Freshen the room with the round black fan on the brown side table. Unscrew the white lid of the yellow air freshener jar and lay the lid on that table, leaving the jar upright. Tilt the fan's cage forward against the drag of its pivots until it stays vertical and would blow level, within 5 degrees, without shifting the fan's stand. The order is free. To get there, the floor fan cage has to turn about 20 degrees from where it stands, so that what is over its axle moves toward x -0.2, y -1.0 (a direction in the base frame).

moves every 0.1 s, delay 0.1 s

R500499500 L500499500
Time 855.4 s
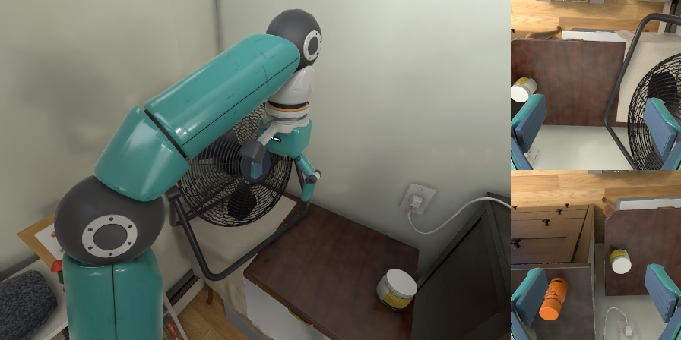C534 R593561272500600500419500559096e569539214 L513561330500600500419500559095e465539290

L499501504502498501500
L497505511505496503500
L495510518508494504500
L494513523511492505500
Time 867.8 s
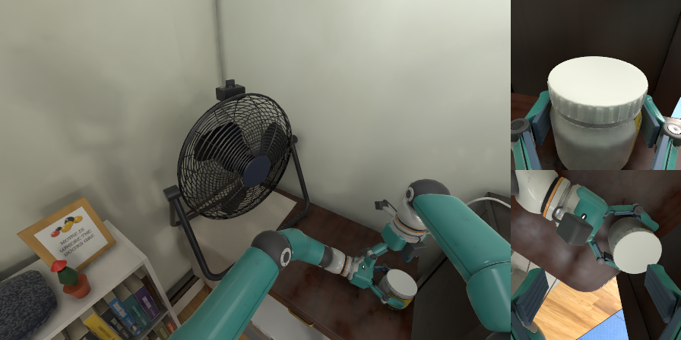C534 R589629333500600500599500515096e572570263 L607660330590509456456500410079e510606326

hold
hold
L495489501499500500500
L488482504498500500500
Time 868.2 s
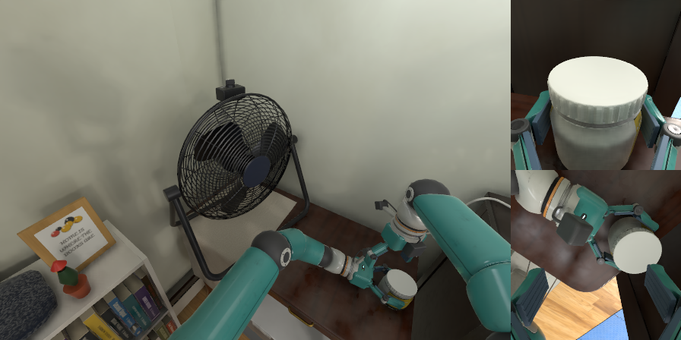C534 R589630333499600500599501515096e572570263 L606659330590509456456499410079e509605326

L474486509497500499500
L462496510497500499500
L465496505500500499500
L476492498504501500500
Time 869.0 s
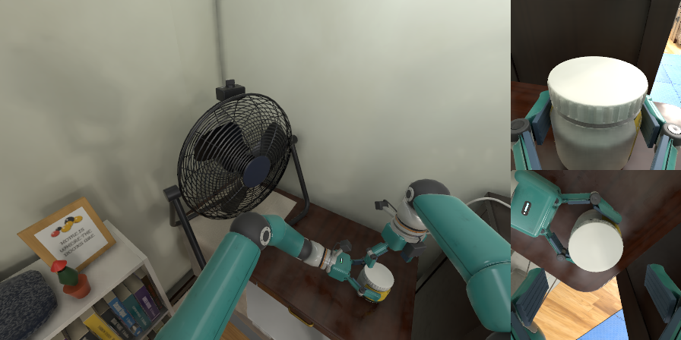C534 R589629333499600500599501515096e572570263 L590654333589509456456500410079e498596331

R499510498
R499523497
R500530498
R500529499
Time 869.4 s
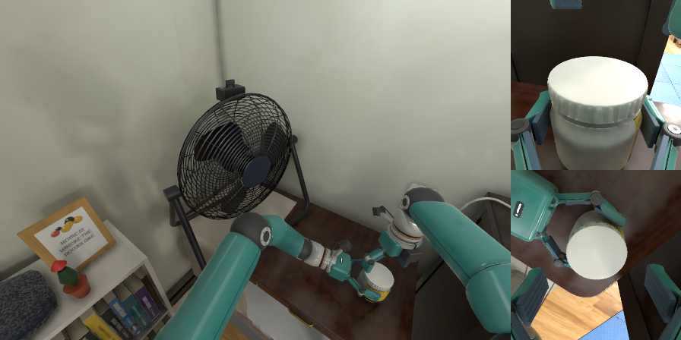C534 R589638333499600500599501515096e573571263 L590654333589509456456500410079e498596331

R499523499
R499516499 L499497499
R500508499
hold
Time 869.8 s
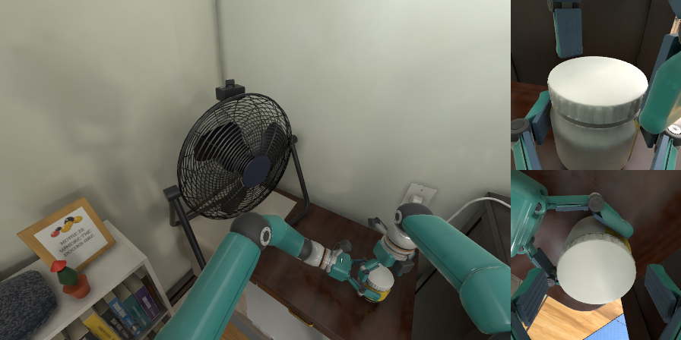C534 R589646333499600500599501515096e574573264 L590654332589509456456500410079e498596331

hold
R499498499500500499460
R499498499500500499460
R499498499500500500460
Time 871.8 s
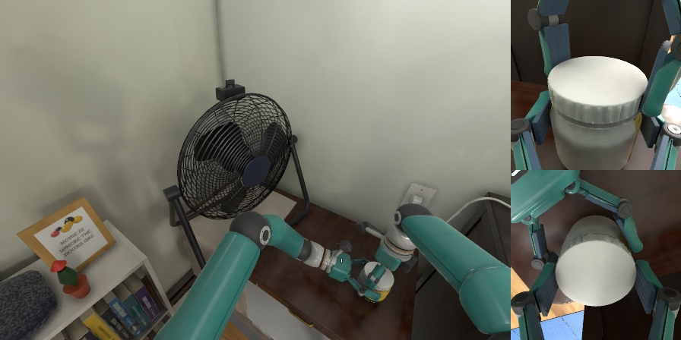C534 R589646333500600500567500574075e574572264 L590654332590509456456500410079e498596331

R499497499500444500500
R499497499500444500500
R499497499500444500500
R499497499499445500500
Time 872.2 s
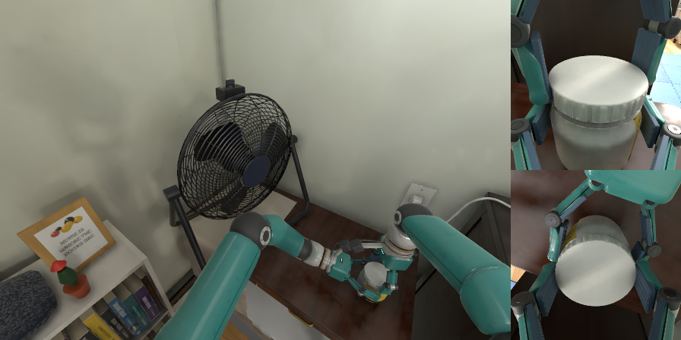C534 R589646333500600500490500600075e574572263 L590654332589508456456500410079e498596331

R498497498499445500500
R498498498500444500500
R499497498500444500500
R499497498499445500500
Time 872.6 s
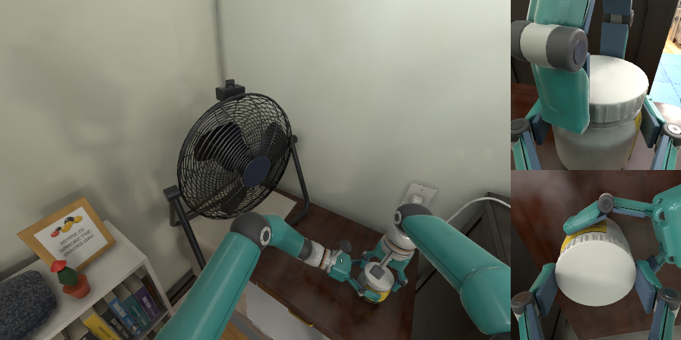C534 R589646333500600501420500560075e574572263 L590654332589508456455500410079e498596331

R499498498499445500500 L500499501
R499498498500445500500
R499497498500445500500
R500497498500444500500
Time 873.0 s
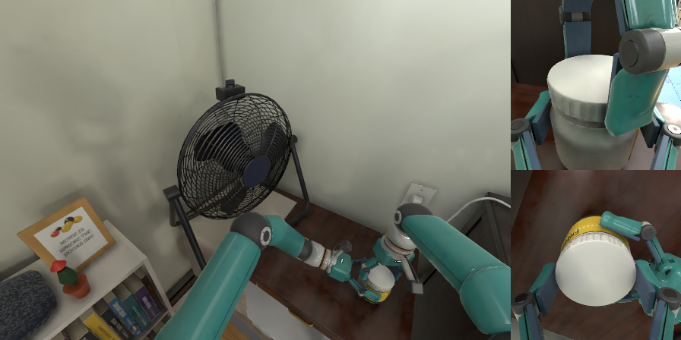C534 R589646333500600500402500482075e574572264 L591654332589509456455500410079e498596331

R500497498500444500500
R500497498500445499500
R500497498500445499500
R500497498500444500500
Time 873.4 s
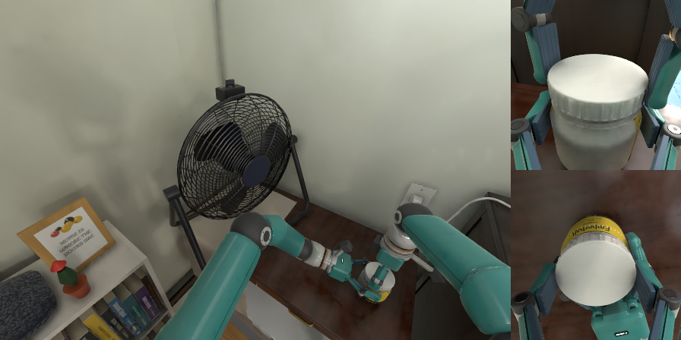C534 R589646333500600500447500415075e574572263 L591654332589509456456500410079e498596331

R500497499500444500500
R500497499500445500500
R500497499500445499500
R500496499500448500500
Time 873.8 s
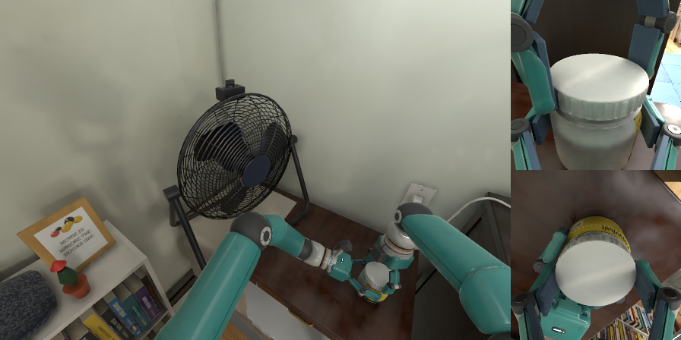C534 R589645333500600500528500404075e574572264 L591654332589509456456500410079e498596331

R500494499500468500500
R500493499500489500500
R500494499
hold
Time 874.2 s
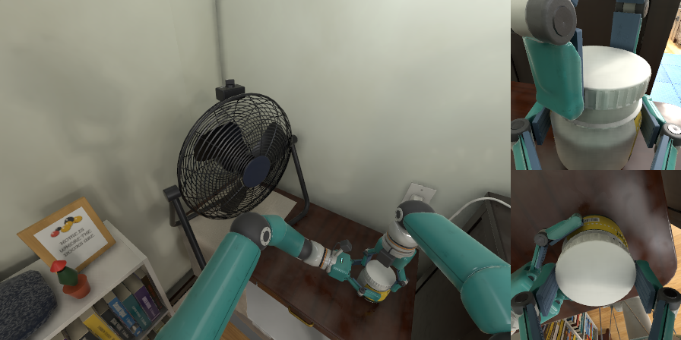C534 R589643333500600500554500416075e574572263 L591654332589509456456500410079e498596331

hold
hold
R499488499
R497478497
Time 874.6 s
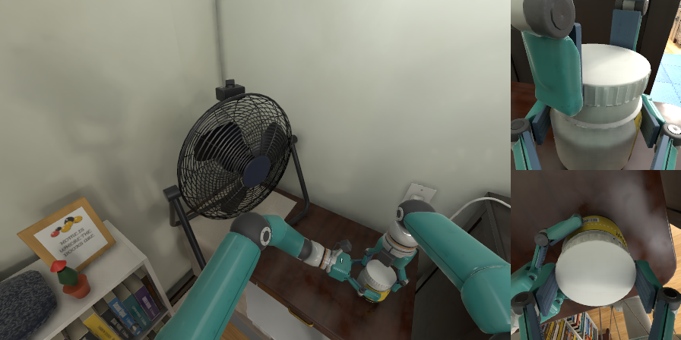C534 R589642333500600499554500416075e574572263 L590654332589509456456500410079e498596331

R490478489
R482486479 L501497499
R477495472 L509497498
R474503468 L520497496
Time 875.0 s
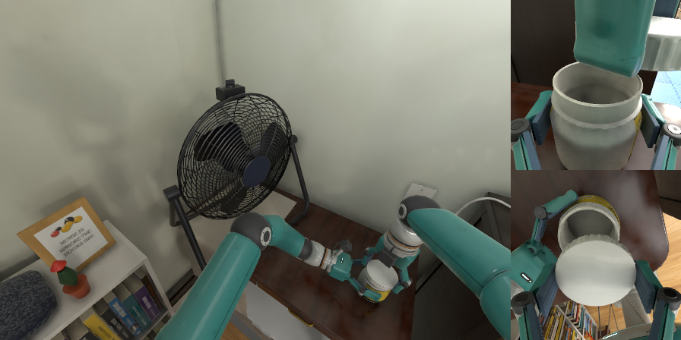C534 R583636325500600500554500416075e572561256 L592654332589509456456500410079e499596331

R475512469 L530498494
R478520473 L534498493
R485528483 L527503495
R492534491 L517508497
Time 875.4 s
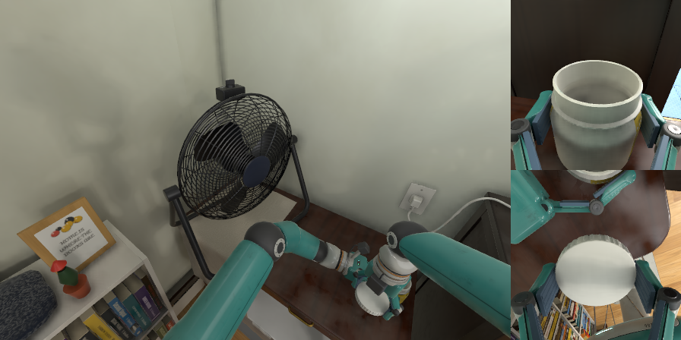C534 R573645315500600500554500416075e571555250 L605655330589509455455500411079e508602327

R497538497 L508511499500499500500
R499538499 L502510499
R500534499 L499504500
R500529499 L499500500
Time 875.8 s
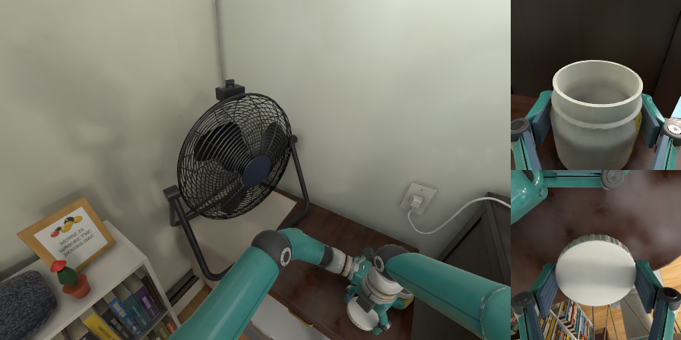C534 R573662313500600499554500416075e573561255 L607660329589509456456500410079e510606326

R499521499
R500514500
R500507500
hold
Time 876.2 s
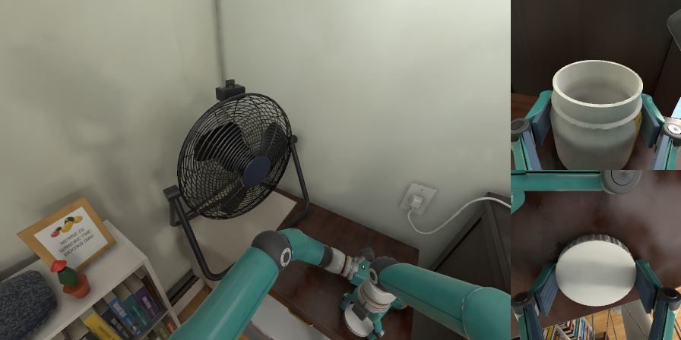C534 R573669314500600500554500416075e574565258 L607660330590509456456500410079e510606326

hold
hold
R499498499500500500521 L499498499500500500516
hold
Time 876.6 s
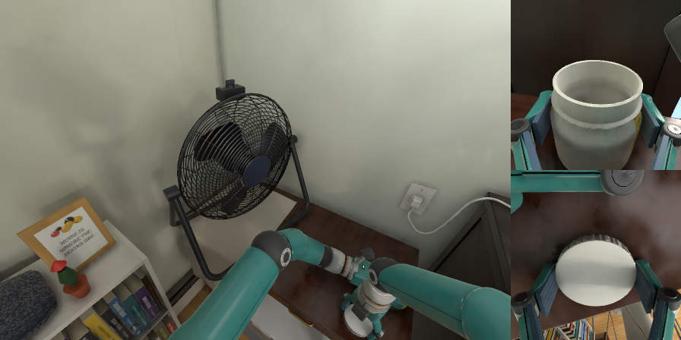C534 R573669314500600500554500416075e574565258 L607660330590509456456500410079e510606326

hold
hold
hold
hold
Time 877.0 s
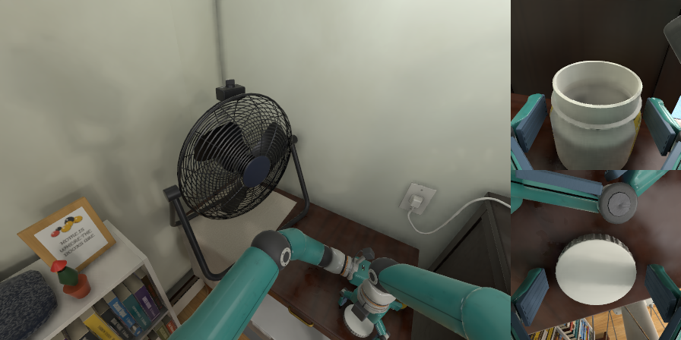C534 R573669314500600500554500416096e574565258 L607659330590509456456500410095e510606326

R500493500 L495498502
R500482500 L486497507
R499470500 L474495512
R499461499 L465492515
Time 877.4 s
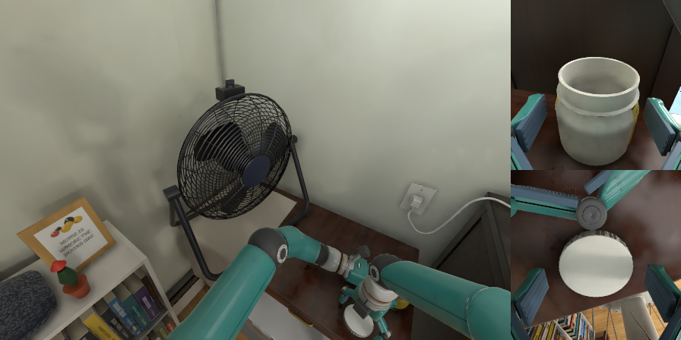C534 R573662314500600500553500416096e573562255 L601659333590509456456500410095e506604328

R500457499 L464487516
R500458499 L468481514
R500465499 L475480512
R500474500 L482483508
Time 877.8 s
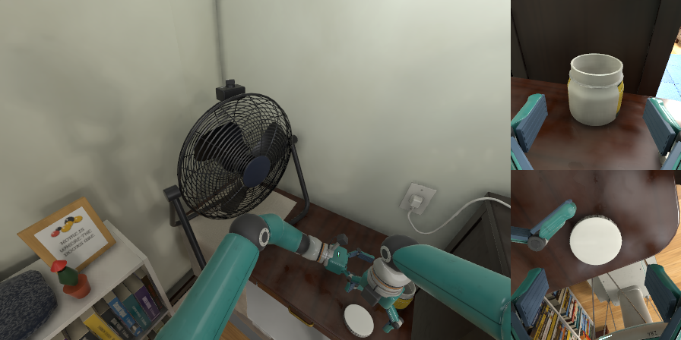C534 R573645314500600500554500416096e571555249 L588652339590509457456500410095e496596333

R499484500 L489490504
L496495502
hold
hold
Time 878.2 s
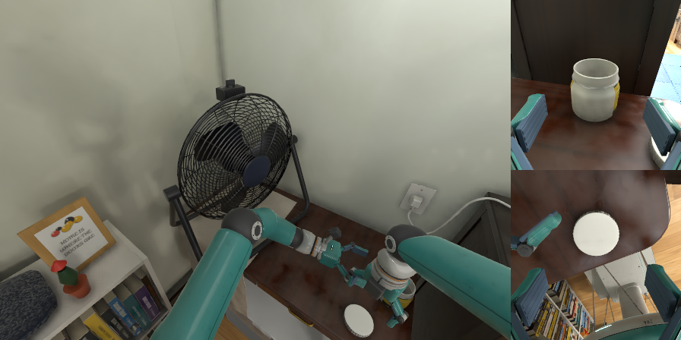C534 R573642314500600500554500416096e570554248 L585650341590509456456500410095e493594333

hold
hold
hold
hold
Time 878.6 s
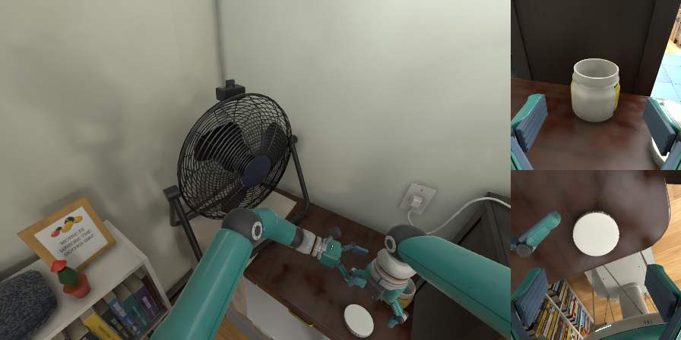C534 R573642314500600500554500416096e570554248 L585650341590509456456500410095e493594333

hold
hold
hold
hold
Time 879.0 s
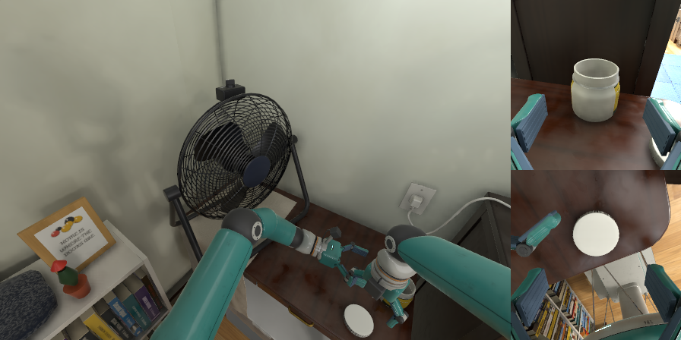C534 R573642314500600500554500416096e570554248 L585650341590509456456500410095e493594333

hold
hold
hold
hold
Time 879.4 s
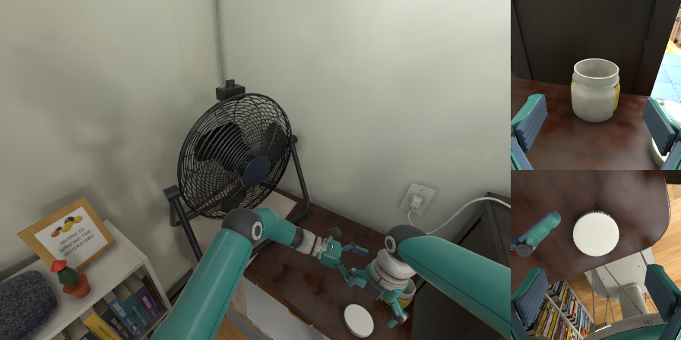C534 R573642314500600500554500416096e570554248 L585650341590509456456500410095e493594333

hold
hold
hold
hold
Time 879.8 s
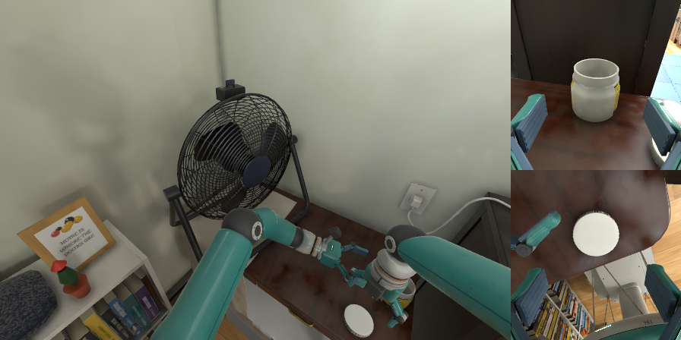C534 R573642314500600500554500416096e570554248 L585650341590509456456500410095e493594333

done
